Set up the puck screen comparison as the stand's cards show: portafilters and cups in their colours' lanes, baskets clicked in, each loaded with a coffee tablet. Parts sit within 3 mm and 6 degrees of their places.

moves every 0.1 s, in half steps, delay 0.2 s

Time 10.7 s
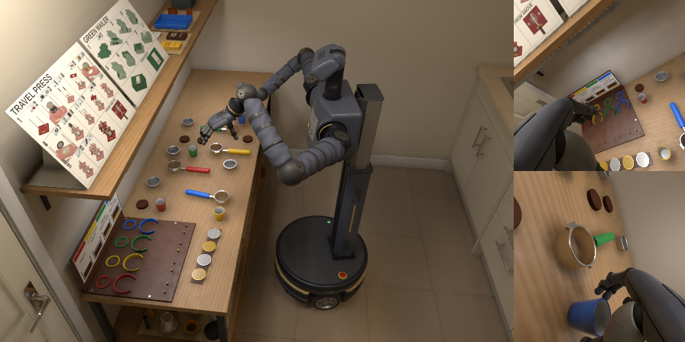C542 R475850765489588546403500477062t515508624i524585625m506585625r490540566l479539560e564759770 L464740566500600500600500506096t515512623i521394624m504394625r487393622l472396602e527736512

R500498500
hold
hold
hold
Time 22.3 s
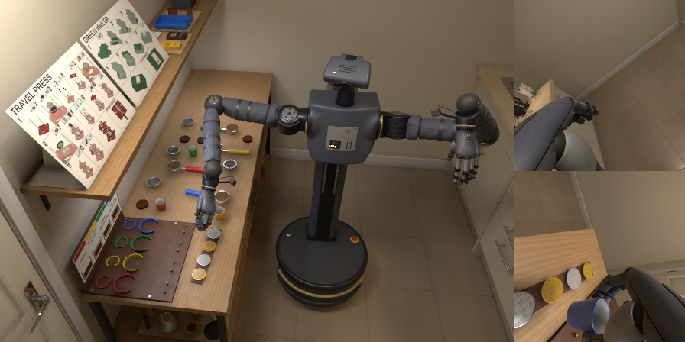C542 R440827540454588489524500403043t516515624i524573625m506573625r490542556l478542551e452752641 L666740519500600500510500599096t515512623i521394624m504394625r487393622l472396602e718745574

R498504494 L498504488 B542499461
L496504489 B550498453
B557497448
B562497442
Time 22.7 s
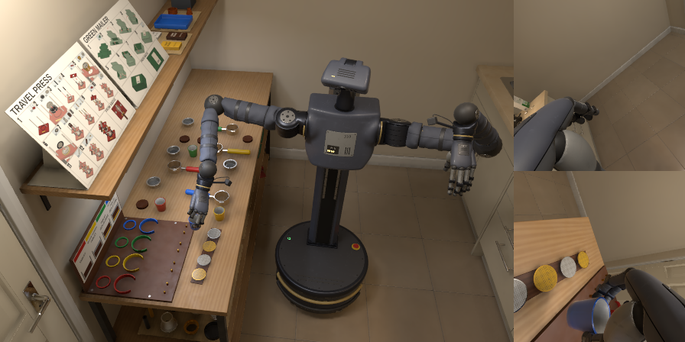C542 R430827540453588493515500401043t516515624i524573625m506573625r490542556l478542551e452752640 L653740497500600500520500598096t515512623i521394624m504394625r487393622l472396602e708745543

R496500501 B565496441
L497500499 B566496439
B566496441
B563497444
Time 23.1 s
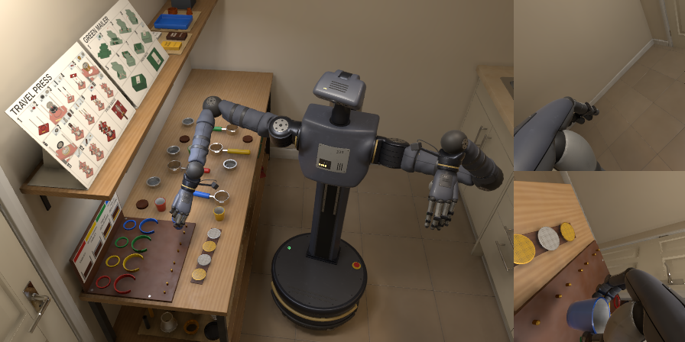C542 R411827544453588502497500400043t516515624i524573625m506573625r490542556l478542551e450752638 L622740461500600500537500593096t515512623i521394624m504394625r487393622l472396602e685745496

L499498503 B558497447
Ri498493499m500493499r500501500 B552497453
B544498460
R503498501 L504498505 B534499470
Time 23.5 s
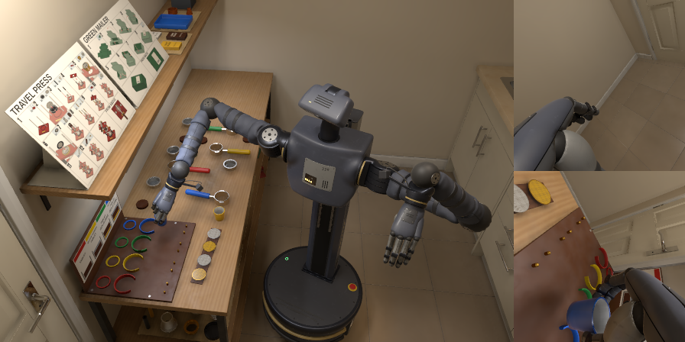C542 R393828549454588510480500402043t516515624i524573625m506573625r490542556l478542551e448752635 L587740431500600500552500585096t515512623i521394624m504394625r487393622l472396602e656745457

B524499479
B513499488
R503496501 L508498505
hold
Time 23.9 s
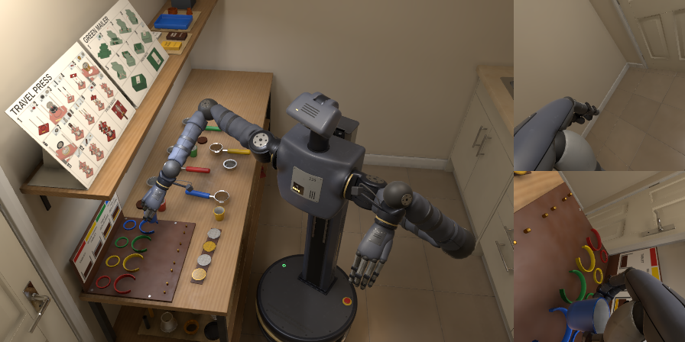C542 R384828552455588514472500404043t516515624i523573625m506573626r490543556l478542551e447752634 L568740419500600500559499580096t515512623i521394624m504394625r487393622l472396602e642745442

hold
hold
R499502498 L497500497
hold
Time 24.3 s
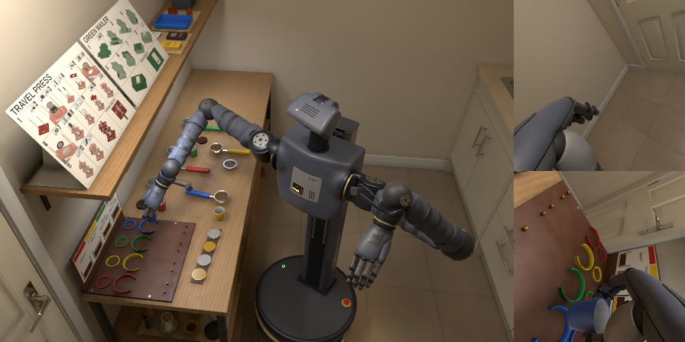C542 R385827552455588513472500404043t516515624i523573625m506573626r490543556l478542551e446752633 L569740420500600500559500581096t515512623i521394624m504394625r487393622l472396602e643745442

hold
hold
hold
hold
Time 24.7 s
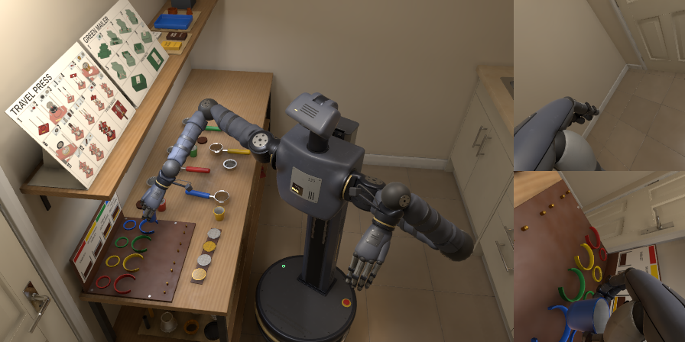C542 R385828553455588513472500404043t516515624i523573625m506573626r490543556l478542551e447752634 L569740419500600500559500580096t515512623i521394624m504394625r487393622l472396602e643745442

R486502503500498500500 B500500500
R469506508500496500500
R449510513500492500500
R432514518500490500500
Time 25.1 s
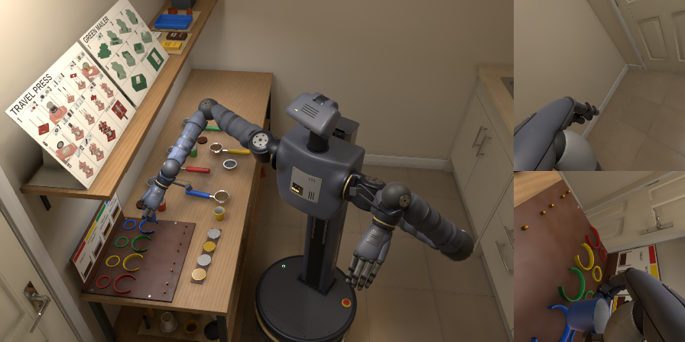C542 R381828553455588513473500404043t516515624i523573625m506573626r490543556l478542551e446752633 L569740419500600500559500580096t515512623i521394624m504394625r487393622l472396602e643745442

R421518522500488500500
R419520523500486500500
R424528520500486500500
R436538518500486500500
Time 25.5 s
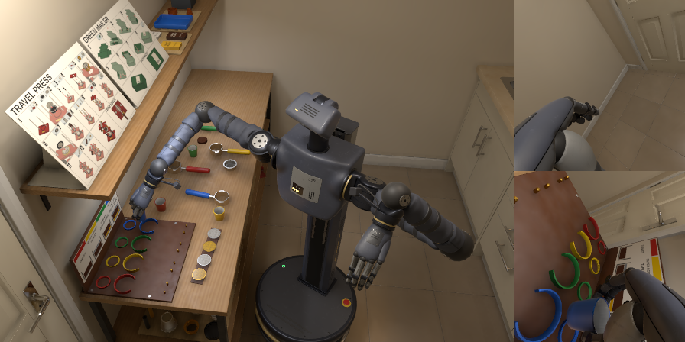C542 R367832557454589510480501402043t516515624i523573625m506573626r490543556l478542551e441755627 L568740419500600500559500580096t515512623i521394624m504394625r487393622l472396602e643745442

R457538510499490503500
R479534506
R494522502501498502500
hold
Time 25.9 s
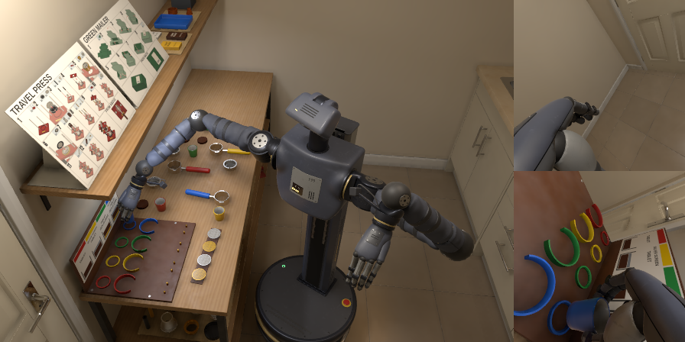C542 R355839560454588505488500401043t516515624i523573625m506573626r490543556l478542551e436760621 L568740419500600500559500580096t515512623i521394624m504394625r487393622l472396602e643745442

Rt499513499i500493499m500493498
hold
R500500500
R499508503
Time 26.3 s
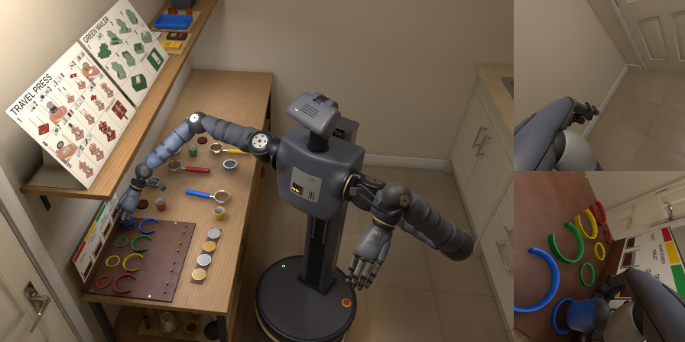C542 R355841560453588505489500401043t515515624i524573625m506573626r490543556l478542551e436761621 L569740419500600500559500580096t515512623i521394624m504394625r487393622l472396602e643745442

R500516504t501514498
R500520504
R501518502
R500516500
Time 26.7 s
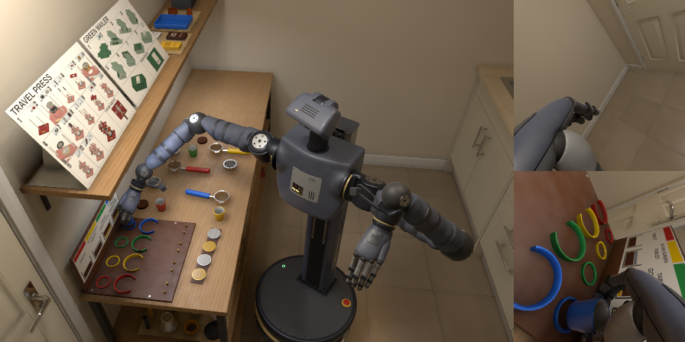C542 R355844561453588505489500401043t514515625i524573625m506573626r490543556l478542551e435761620 L569740419500600500559500580096t515512623i521394624m504394625r487393622l472396602e643745442

R500514500
R502510499
hold
hold
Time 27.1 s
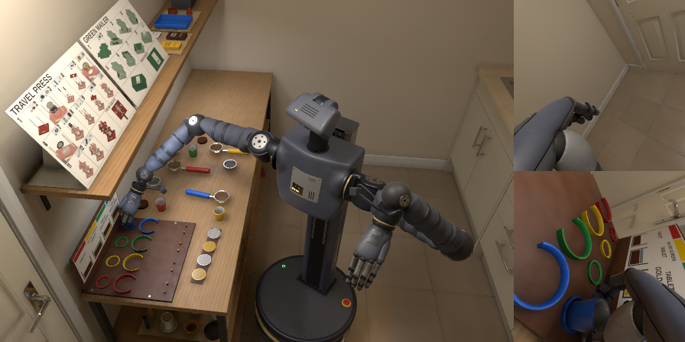C542 R355847561453588505489500401043t514515625i524573625m506572626r490543556l478542551e435762619 L569740419500600500559500580096t515512623i521394624m504394625r487393622l472396602e643745442

Rt502514498
Rt502512498i499494498m500494498
Rt501505499i500498499m500497499
R500500500t499500500i500501500m500501500
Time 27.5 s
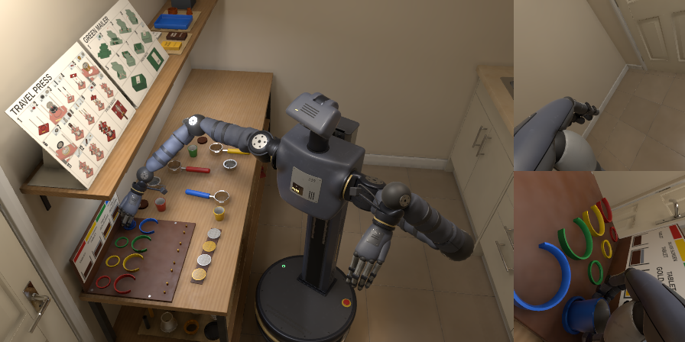C542 R355847561453588505489500401043t515515625i524572625m506572626r490543556l478542551e435762619 L569740419500600500559500580096t515512623i521394624m504394625r487393622l472396602e643745442

Rt499499500i500502500m500502500
Rt500497500i500503500m500504500
Rt500496500i500504500m500504500
Rt500493500i500510500m500511500r500499502l500499503
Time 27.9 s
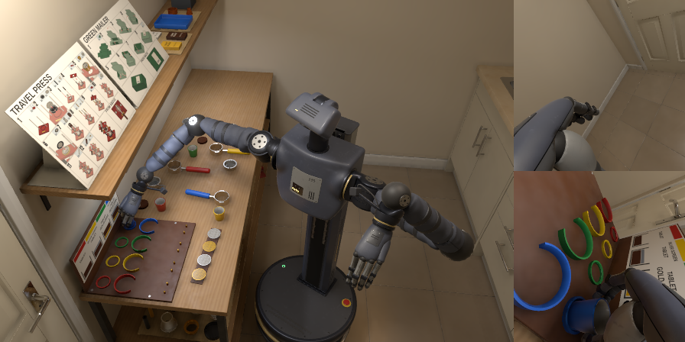C542 R355847561453588505489500401046t514513624i524574625m506574626r490543556l478542551e435762619 L569740419500600500559500580096t515512623i521394624m504394625r487393622l472396602e643745442

Rt500497500m500509500r500498506
Rm500506500l501498506
Rt501501500r500499503
Rt501501500r500500502l500500503
